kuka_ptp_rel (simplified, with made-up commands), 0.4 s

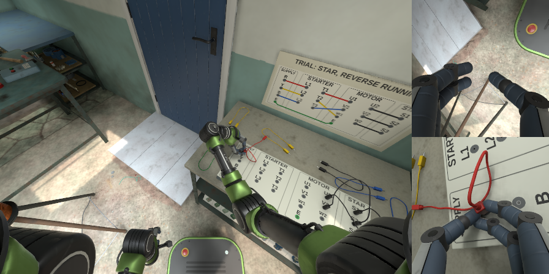R joints -24 21 82 -66 -98 -139, 558 -189 844, -19 -59 -79, -74 61 -27, 0, tips 0 -8 144, 12 12 146, -12 -4 141. L joints -4 -49 129 4 -94 14, 189 220 695, 44 7 -90, -88 -16 -44, 22, tips 0 20 145, 12 -19 146, -12 -19 146. Torso joints 553. Base. Head 0 53. Camera 104 2 1551, 61 0 -80, 0 -100 0

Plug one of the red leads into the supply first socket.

R: PTP_REL {A1 0.09, A2 0.02, A3 -0.68, A4 0.10, A5 0.34, A6 0.55}
R: SET_thumb({thumb_x 0.0, thumb_y 6.8, thumb_z -6.7})
R: SET_index({index_x 0.0, index_y 0.0, index_z 0.8})
R: SET_middle({middle_x 0.0, middle_y -2.8, middle_z -2.9})
L: PTP_REL {A1 -0.02, A2 0.04, A3 0.03, A4 0.00, A5 -0.09, A6 0.02}
L: GRIP(22.4)
